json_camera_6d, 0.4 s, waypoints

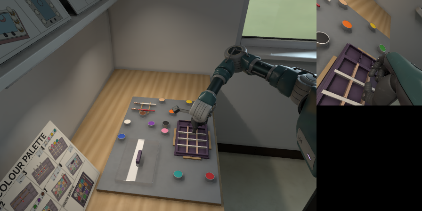R 174 115 1139, 0 81 59, 22 -57 79, 4, tips 18 33 106, 18 61 108, 7 43 74, -10 40 66, -21 39 60. Base. Camera 798, 1 -82 -57
{"arm": {"position": [0.174, 0.115, 1.139], "rotation": [-0.976, -0.131, 0.172, 0.216, -0.574, 0.790], "gripper": 0.004, "thumb": [0.018, 0.033, 0.106], "index": [0.018, 0.061, 0.108], "middle": [0.007, 0.043, 0.074], "ring": [-0.010, 0.040, 0.066], "little": [-0.021, 0.039, 0.060]}, "base": [0.000, 0.000, 0.000]}

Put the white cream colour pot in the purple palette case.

{"arm": {"position": [0.175, 0.086, 1.119], "rotation": [-0.976, -0.131, 0.173, 0.217, -0.574, 0.790], "gripper": 0.004, "thumb": [0.018, 0.033, 0.106], "index": [0.018, 0.061, 0.108], "middle": [0.007, 0.043, 0.074], "ring": [-0.010, 0.040, 0.066], "little": [-0.021, 0.039, 0.060]}, "base": [0.000, 0.000, 0.000]}
